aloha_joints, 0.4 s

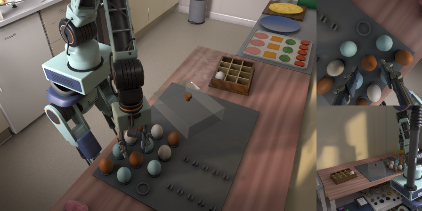R joints 9 31 -28 106 19 48 -8, 434 -247 91, 0 0 -100, -63 -78 0, 52. Torso joints 373. Base. Camera 737 -642 720, -36 65 -67, 87 49 0
[0.159, 0.536, -0.491, 1.854, 0.329, 0.834, -0.133, 0.38, 0.373, 0.000, 0.000, 0.000]

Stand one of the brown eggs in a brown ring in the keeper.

[0.179, 0.577, -0.468, 1.867, 0.355, 0.781, -0.154, 0.38, 0.373, 0.000, 0.000, 0.000]
